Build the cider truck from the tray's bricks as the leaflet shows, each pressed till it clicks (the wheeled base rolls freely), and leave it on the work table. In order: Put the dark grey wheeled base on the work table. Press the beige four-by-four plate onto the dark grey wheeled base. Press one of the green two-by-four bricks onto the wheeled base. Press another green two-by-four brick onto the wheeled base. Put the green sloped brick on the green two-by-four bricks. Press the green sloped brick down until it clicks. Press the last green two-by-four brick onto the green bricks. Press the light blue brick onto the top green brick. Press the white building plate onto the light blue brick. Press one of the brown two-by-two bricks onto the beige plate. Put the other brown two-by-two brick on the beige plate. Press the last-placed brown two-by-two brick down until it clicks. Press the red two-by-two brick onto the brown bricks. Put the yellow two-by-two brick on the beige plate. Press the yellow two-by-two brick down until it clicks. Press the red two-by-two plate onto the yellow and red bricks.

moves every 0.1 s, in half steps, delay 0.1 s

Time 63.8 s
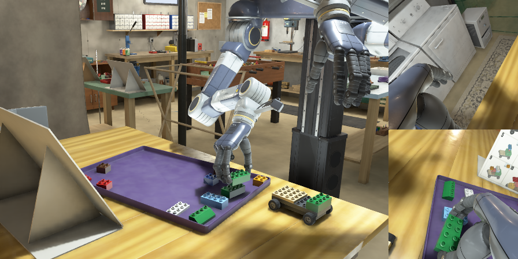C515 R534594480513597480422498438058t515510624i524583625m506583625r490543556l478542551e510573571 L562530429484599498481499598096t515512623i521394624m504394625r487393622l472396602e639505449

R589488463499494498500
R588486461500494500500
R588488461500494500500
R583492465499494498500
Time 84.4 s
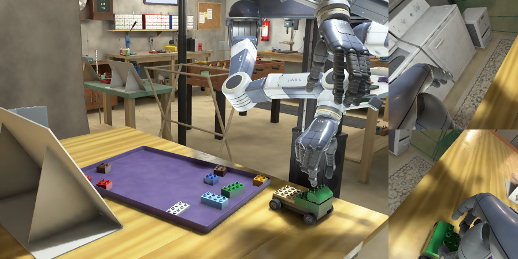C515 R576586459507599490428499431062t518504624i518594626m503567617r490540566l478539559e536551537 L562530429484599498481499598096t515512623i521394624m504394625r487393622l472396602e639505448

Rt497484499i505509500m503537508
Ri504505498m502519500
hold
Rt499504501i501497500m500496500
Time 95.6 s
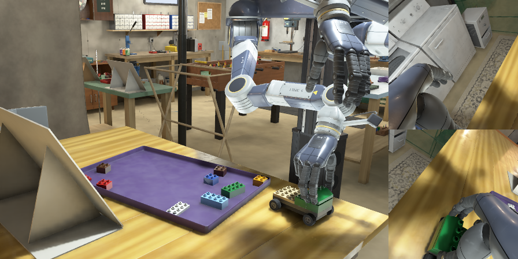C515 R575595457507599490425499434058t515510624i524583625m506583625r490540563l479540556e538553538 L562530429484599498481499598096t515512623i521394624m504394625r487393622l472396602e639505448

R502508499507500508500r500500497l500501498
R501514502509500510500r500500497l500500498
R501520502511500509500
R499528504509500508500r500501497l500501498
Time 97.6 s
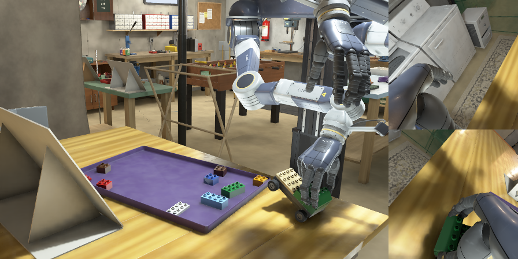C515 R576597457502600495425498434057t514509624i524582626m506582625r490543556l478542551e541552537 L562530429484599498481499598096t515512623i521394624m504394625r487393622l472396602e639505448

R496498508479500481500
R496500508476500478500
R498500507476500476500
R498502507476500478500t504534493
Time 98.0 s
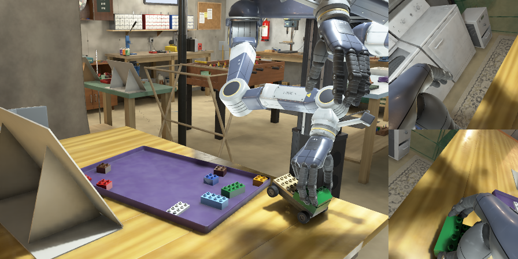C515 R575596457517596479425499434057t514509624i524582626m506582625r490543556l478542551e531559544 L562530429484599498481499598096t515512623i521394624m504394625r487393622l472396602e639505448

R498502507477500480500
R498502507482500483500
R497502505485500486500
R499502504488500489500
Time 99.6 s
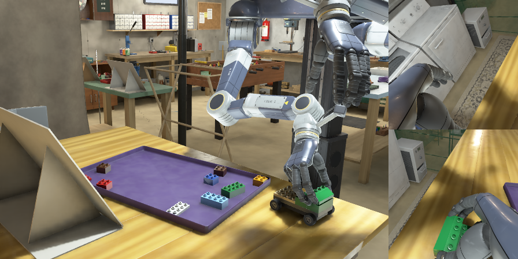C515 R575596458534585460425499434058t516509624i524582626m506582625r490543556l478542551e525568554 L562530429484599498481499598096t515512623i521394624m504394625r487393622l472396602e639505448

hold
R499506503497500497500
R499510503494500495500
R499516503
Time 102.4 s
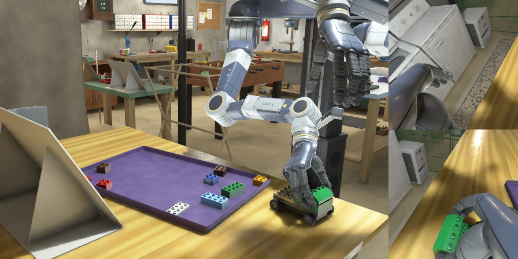C515 R575598458536583458425499434068t517503624i523586625m506586625r490543556l478542552e525569556 L562530429484599498481499598096t515512623i521394624m504394625r487393622l472396602e639505448

Rt499500500r500498506l500499504
Rt499502500m501501500r500499504l500500502
Rr500500504l500500502
Rr500500502
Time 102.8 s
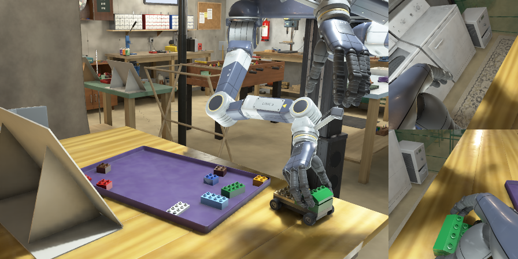C515 R575598458536583458425499434073t516502624i523590625m506590625r490541562l478540556e525569556 L562530429484599498481499598096t515512623i521394624m504394625r487393622l472396602e639505448

R501500502501500502500r500500502l500500502
R503498501509500508500r500500502
R504496499517500514500r500500502l500500502
R506494498521500519500l501500501
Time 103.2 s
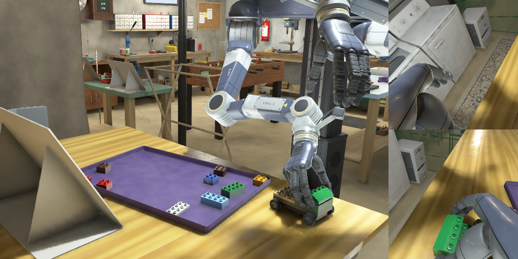C515 R575597458533586462425499434072t515503624i523590625m507590625r490541565l478540558e526566552 L562530429484599498481499598096t515512623i521394624m504394625r487393622l472396602e639505448

R504494499524502522500
R504494499524502524500l501499501
R506494500524500522500
R506494500523500520500
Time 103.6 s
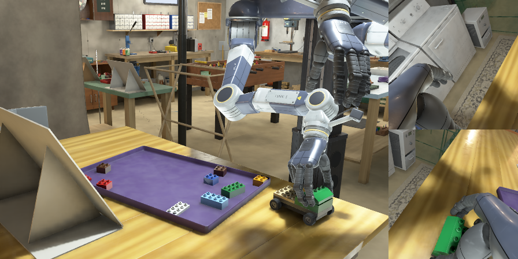C515 R575596457517596478424499435072t515503624i523590625m507590625r490541566l479539559e533558542 L562530429484599498481499598096t515512623i521394624m504394625r487393622l472396602e639505448

R504496499521500519500
R502496499518500515500
R503498501512502511500
hold
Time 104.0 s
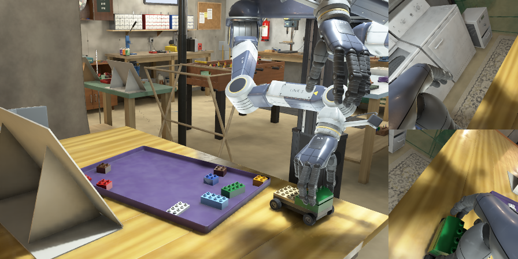C515 R575595457505600493424499435072t515503624i523590625m507590625r490541566l479539560e541551537 L562530429484599498481499598096t515512623i521394624m504394625r487393622l472396602e639505448

R499500503501500502500
hold
hold
R502500506t500506500i501493500m500495500
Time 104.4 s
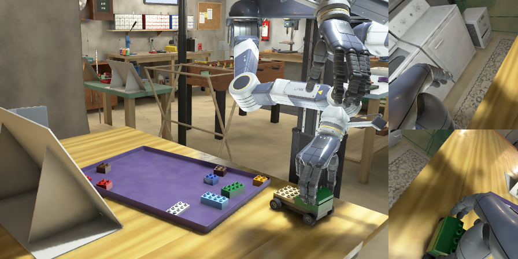C515 R575595457504600494424499435072t515503624i523590625m507590625r490541566l479539560e541551537 L562530429484599498481499598096t515512623i521394624m504394625r487393622l472396602e639505448

R502500506500498500500
Ri500494500m500495500
Rt499500500i500494500m500495500
Ri500499500m500495500
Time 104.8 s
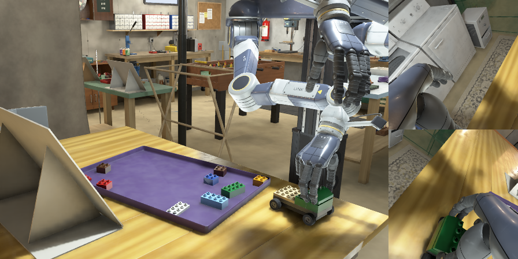C515 R576595457504600494425499434062t516507624i524584625m507585625r490541566l479539560e541551537 L562530429484599498481499598096t515512623i521394624m504394625r487393622l472396602e639505448

Rm500495500
Rt500506500i500497500m500499500
Rt501519499i499491500m500494499r500500498l500500498
Rt502531496i499485499m499488498r500500497
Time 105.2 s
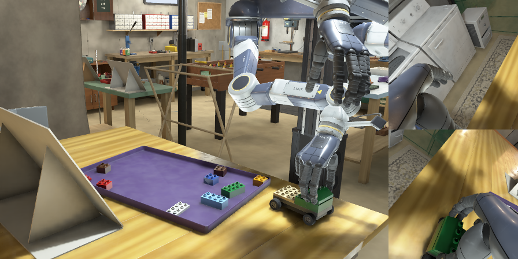C515 R575595457504600494425499434061t515507624i524582625m507582625r490541566l479539560e541551537 L562530429484599498481499598096t515512623i521394624m504394625r487393622l472396602e639505448

Rt502534494i498484498m499485497l501500497
Rt502534494i498482498m499484497r500500497
Rm500484496r500500497l501501497
Rt503533494
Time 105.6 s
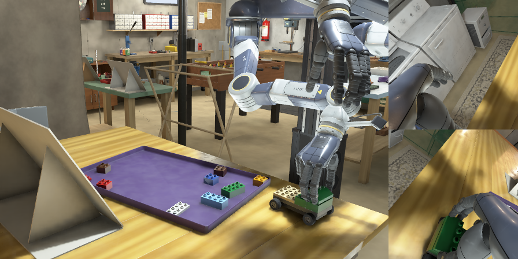C515 R576595457504600494425499434058t515509624i523582625m506582625r490540562l479539557e541551537 L562530429484599498481499598096t515512623i521394624m504394625r487393622l472396602e639505448

Ri499482497r500500497l500500498
R501502504l500500498
R501504504497500497500r500500497l500500498
R499510504e491498499
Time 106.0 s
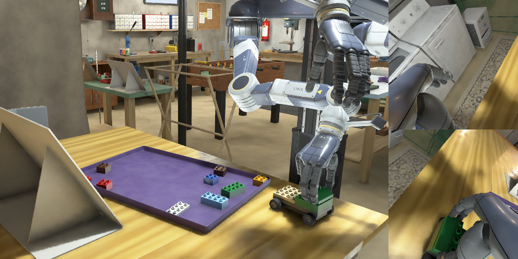C515 R576595457504600494425499434058t515509624i524581625m507582625r491540559l479540554e540552537 L562530429484599498481499598096t515512623i521394624m504394625r487393622l472396602e639505448

R499516504r499501498l500501498
R499524504
R499530504
R500534506t502534494m499485497r500501499l500501499
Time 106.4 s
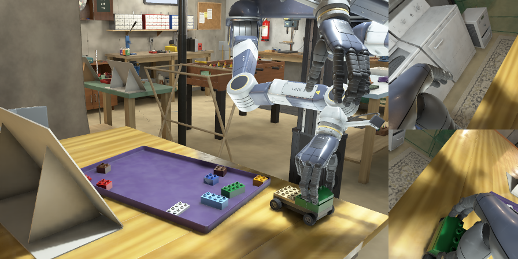C515 R576596457505599492425499434057t515508624i524581625m507581624r490541557l479541552e539551537 L562530429484599497481499598096t515512623i521394624m504394625r487393622l472396602e639505448

R500536506
hold
Rr500502499
R498514507
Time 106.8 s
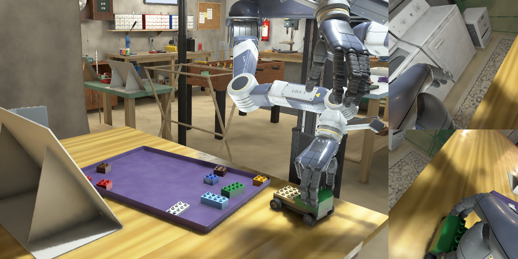C515 R576597457505600492425499434057t515508624i524580625m506580624r490542556l478542551e540552537 L562530429484599498481499598096t515512623i521394624m504394625r487393622l472396602e639505448

R499500509
R500494506
R501496504
hold
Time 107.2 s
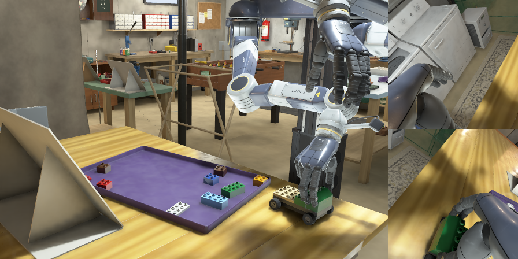C515 R575597457505600493425499434057t515508624i524580625m506581625r490543556l478542551e540552537 L562530428484599498481499598096t515512623i521394624m504394625r487393622l472396602e639505448

hold
hold
hold
R501500504
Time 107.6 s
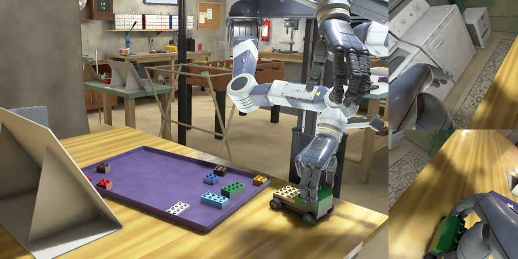C515 R575596458505600493425499434057t514508624i524580625m506581625r490543556l478542551e539552537 L562530429484599498481499598096t515512623i521394624m504394625r487393622l472396602e639505448

R501498504
hold
hold
hold
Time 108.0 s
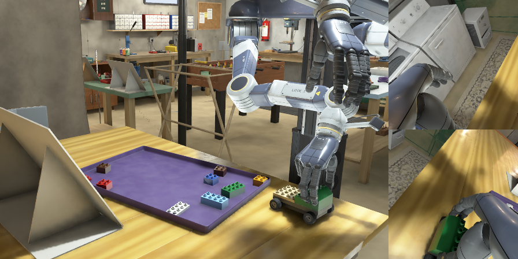C515 R575596458505600493425499434057t514508624i524581625m506581625r490543556l478542551e539552537 L562530429484599498481499598096t515512623i521394624m504394625r487393622l472396602e639505448

R501504502t502518499i499492500m500492499
R501508502t501500500i500499500m500499500
Rt500498500i500501500m500501500
Rt500498500i500502500m500503500
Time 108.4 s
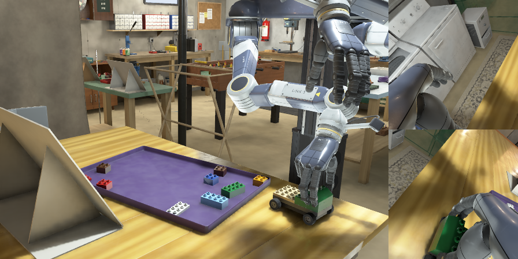C515 R576597458505600493425499434061t515506624i524582625m506582625r490543556l478542551e540552537 L562530429484599498481499598096t515512623i521394624m504394625r487393622l472396602e639505448

Rt500497500i500504500m500504500
R501496504t500494500i500509500m500508500r500499502l500499501
R501482504t500496500r500496504l500498505
R499466503t500499500i500505500r500499505l500499504
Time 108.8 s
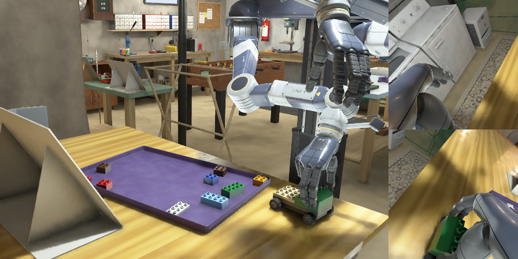C515 R576595458505600493425499434074t515501624i524590625m506589625r490542558l478540552e539552537 L562530429484599498481499598096t515512623i521394624m504394625r487393622l472396602e639505448

R497458505i500501500r500499503l501498504
R494458508t500502500r500501504l501499504
R484472516497500499500l501499504
R468490525495500497500r500501503l500501503
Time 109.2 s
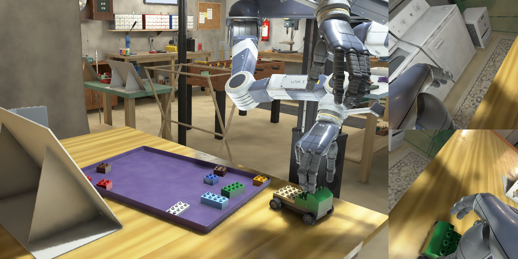C515 R574587459506600492425499434074t515502624i524591625m506591625r490541563l479539558e536551537 L562530429484599498481499598096t515512623i521394624m504394625r487393622l472396602e639505448

R446506540494498494500r500500502l500500501e434530531
R428514550491498492500l500500501e420542551
R419518555491500492500r500499501e423548567
R418520558491500492500r500499501e430548577
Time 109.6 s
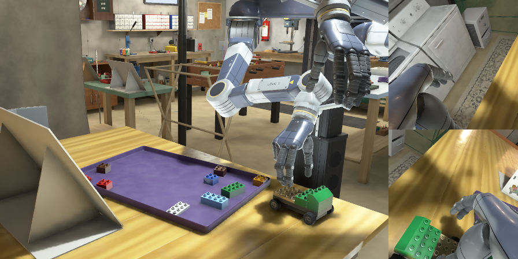C515 R559589468511598486425499434073t515503624i524591625m506591625r490541565l478539559e520560548 L562530429484599498481499598096t515512623i521394624m504394625r487393622l472396602e639505448

R418518560491498492500
R418518560491498492500r500499501
R420518559493500492500
R421518556493500492500e475536598
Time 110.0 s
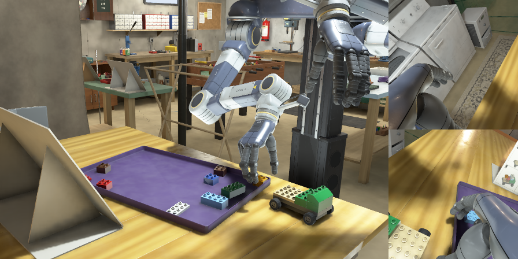C515 R541592481517596479426499433073t515503624i524591625m506591625r490540566l479539560e510572571 L562530429484599498481499598096t515512623i521394624m504394625r487393622l472396602e639505449

R430518550492498494500e485530591
R442518542494498494500e500524578
R459522530496500495500
R476524518
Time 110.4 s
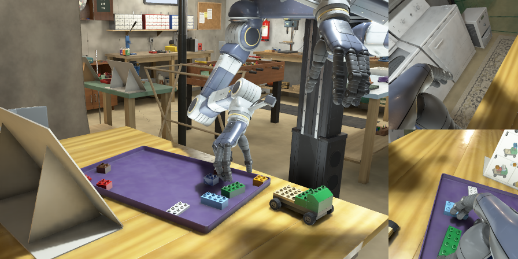C515 R528596489522594475426499433073t515503624i524591625m506591625r490540566l479539560e510578589 L562530429484599498481499598096t515512623i521394624m504394625r487393622l472396602e639505449

R490516509
hold
hold
hold
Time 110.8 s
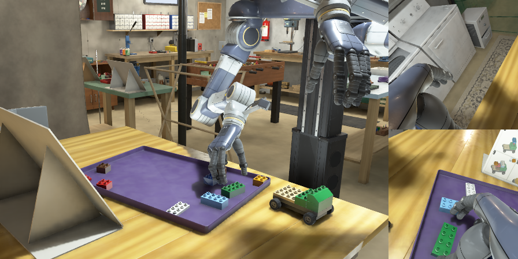C515 R527598490522594475426499433073t515503624i524591625m506591625r490540566l479539560e511579592 L562530429484599498481499598096t515512623i521394624m504394625r487393622l472396602e639505449

hold
hold
R501516504498500501500
R501530502
R499536503
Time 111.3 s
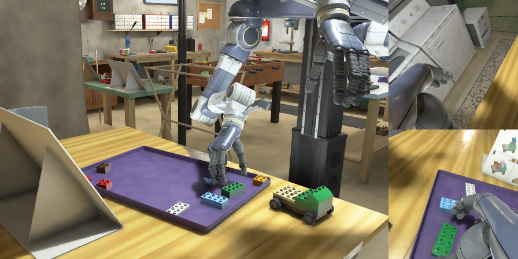C515 R527600490522594474426499433073t515503624i524591625m506591625r490540566l479539560e513580593 L562530429484599498481499598096t515512623i521394624m504394625r487393622l472396602e639505449

R499532503
R501528504
R501522504
R499512504
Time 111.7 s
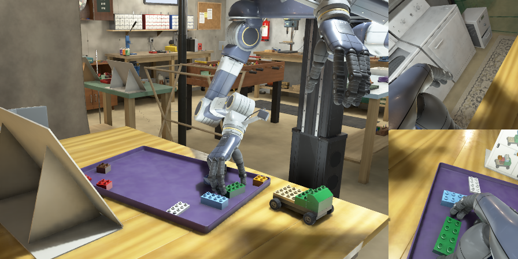C515 R527606490522594474426499433073t515503624i524591625m506591625r490540566l479539560e515581595 L562530429484599498481499598096t515512623i521394624m504394625r487393622l472396602e639505448

hold
hold
Rt500504500i500496500m500496501
R501504502499500498500t500505500i500495500m500495501
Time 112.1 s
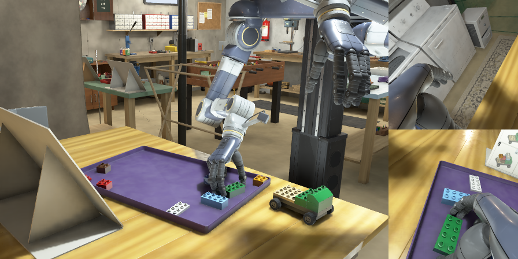C515 R527607490522594474426498433072t515503624i524590625m507590625r490540566l479539560e516582596 L562530429484599498481499598096t515512623i521394624m504394625r487393622l472396602e639505449

Ri500495500m500495500
R501504504t500505500i500495500m500495500
Rt500504500i500495500m500495500
Rt500504500i500495500m499495500
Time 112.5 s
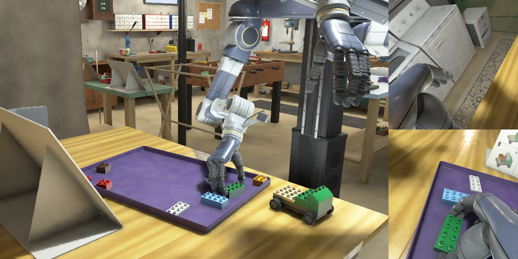C515 R527607490522594473426498433062t515508624i524585625m507586625r490540566l479539560e516582596 L562530429484599498481499598096t515512623i521394624m504394625r487393622l472396602e639505449

Rt500499500i500501500m499495500
Ri500501500m499495500
Rt501505500i500498500m500499500
Rt501515499i499493499m500495499r500501498l500501498
Rt501523498i499489499m500492499r500500497l501500497
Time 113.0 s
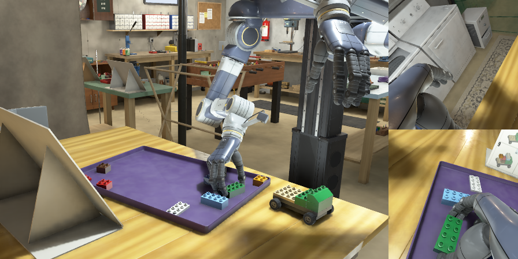C515 R527607490522594473426498433061t515508624i524584625m507584625r490540566l479539560e516582596 L562530429484599498481499598096t515512623i521394624m504394625r487393622l472396602e639505448

Rt501523497i499489499m499490498l501501497
R501502504t501523497i499487499m499488498r500500497l501501497
R501490504r500500497
R503474501r500500497l500500498e477488482
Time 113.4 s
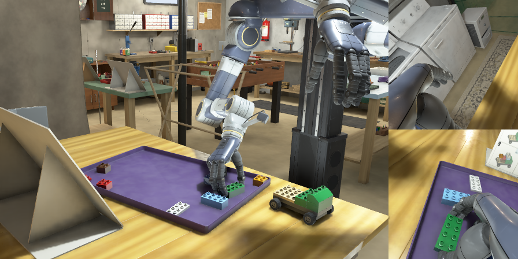C515 R527606490522594474426499433058t514510624i524583625m506584625r490540562l479540556e515581595 L562530429484599498481499598096t515512623i521394624m504394625r487393622l472396602e639505448

R508458498r500500497l500500498e470484472
R517452495e473482460
R533460485r500501497l500501498e479480446
R550470473e484476431
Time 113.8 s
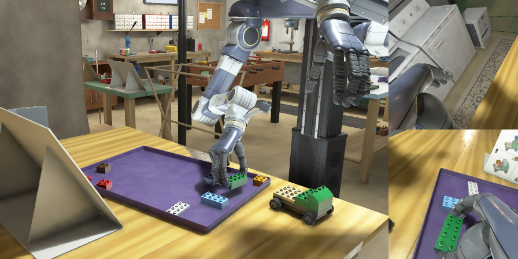C515 R530597488522594474426499433058t514510624i524583625m506583625r491540559l479540553e511578588 L562530429484599498481499598096t515512623i521394624m504394625r487393622l472396602e639505448

R568478464501502502500e495474418
R580482456r499501499l500501498e506470408
R586484454498502501500e516466407
R586484454e526464410
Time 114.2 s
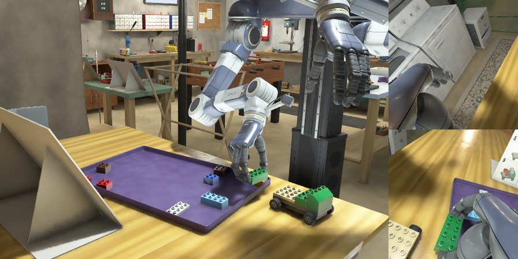C515 R545592479522594474425499433058t514510624i524583625m506583625r490541557l478542551e512572569 L562530429484599498481499598096t515512623i521394624m504394625r487393622l472396602e639505449

R583484457r500501499e532464416
R576486461
R564494469
R549500476
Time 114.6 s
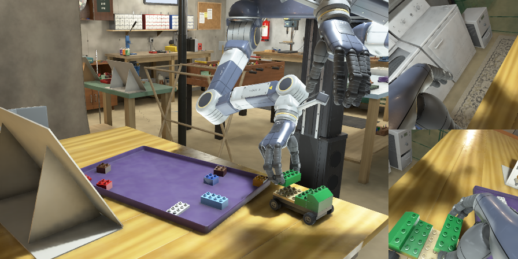C515 R563589469521594474425498434058t514510624i524583625m506583625r490542556l478542551e520566554 L562530429484599498481499598096t515512623i521394624m504394625r487393622l472396602e639505448

R529510486
R513518496
R504514501
hold
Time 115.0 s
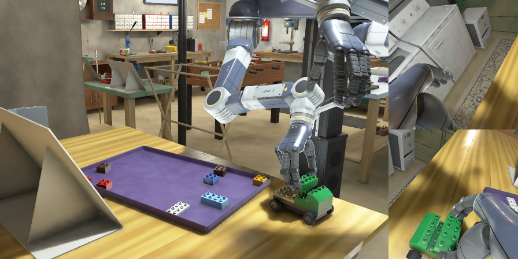C515 R569591466522594473425498434058t514510624i524583625m506583625r490542556l478542551e523565552 L562530429484599498481499598096t515512623i521394624m504394625r487393622l472396602e639505448

hold
hold
R506506498
R510508493499502498500
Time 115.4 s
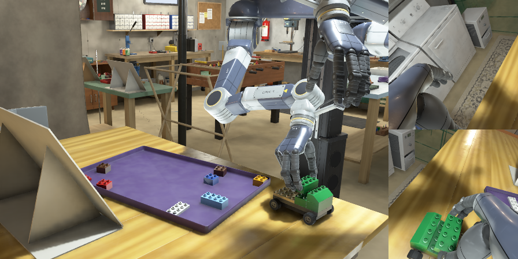C515 R569592466522594473425498434058t514510624i524583625m506583625r490542556l478542551e524565551 L562530429484599498481499598096t515512623i521394624m504394625r487393622l472396602e639505448

R508508493
R506506498
R503506501
R501506502
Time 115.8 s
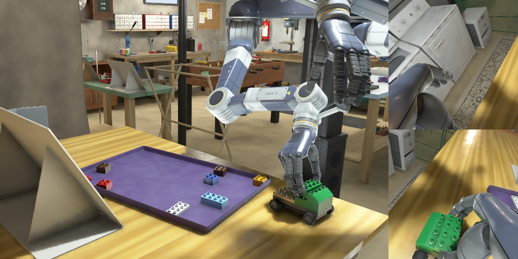C515 R570593464522594473425499434058t514510624i524583625m506583625r490542556l478542551e525565551 L562530429484599498481499598096t515512623i521394624m504394625r487393622l472396602e639505448

R501508504
R501508504
hold
R499506504
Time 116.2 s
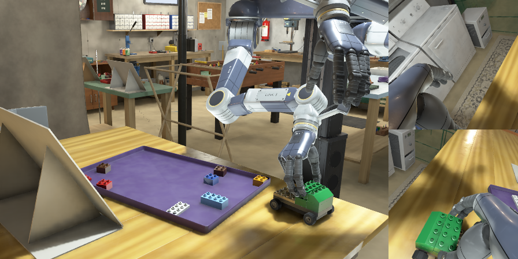C515 R570594464522594473425499434058t514510624i524583625m506583625r490542556l478542551e525565551 L562530429484599498481499598096t515512623i521394624m504394625r487393622l472396602e639505448

hold
hold
hold
R501516502
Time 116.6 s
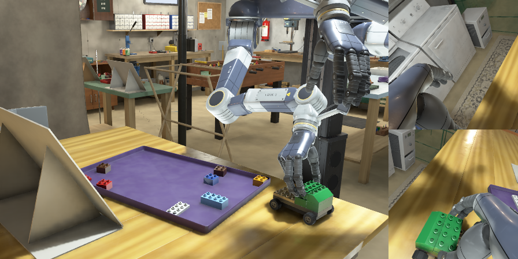C515 R570594464522594473425499434058t514510624i524583625m506583625r490542556l478542551e525565551 L562530429484599498481499598096t515512623i521394624m504394625r487393622l472396602e639505448

R501524502t501531494i499484498m500485497r500501500
R499532504t501533493i499483498
R497538505m500485497
R497536505t502533493m499484497
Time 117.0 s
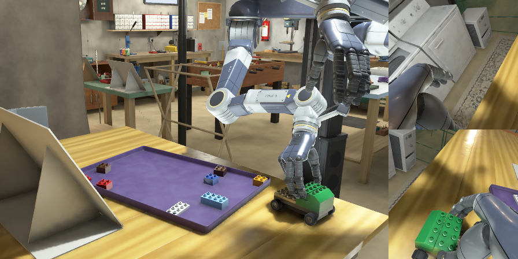C515 R571596464523593471425498434058t516510624i525583625m507583624r490543556l478542551e525566552 L562530429484599497481499598096t515512623i521394624m504394625r487393622l472396602e639505448

R498530507
R499520504e498494494
R499512504
R499510504
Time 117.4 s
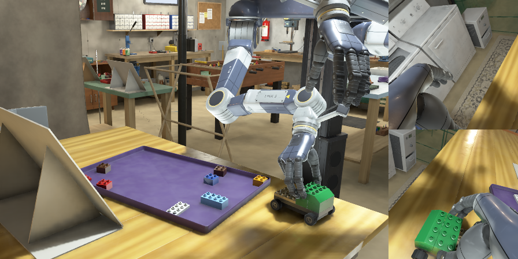C515 R570595464523593472425498434058t516510624i525583625m507583624r490543556l478542551e525565551 L562530429484599498481499598096t515512623i521394624m504394625r487393622l472396602e639505448

hold
hold
hold
hold
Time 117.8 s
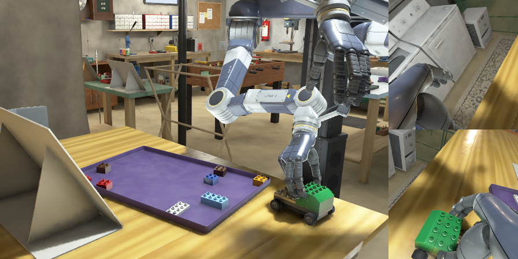C515 R570595464523593472425499434058t516510624i525583625m507583624r490543556l478542551e525565551 L562530429484599498481499598096t515512623i521394624m504394625r487393622l472396602e639505448

hold
hold
R501506504t501525496i498487499m499488498
R499502504t500509500i499496500m500496500
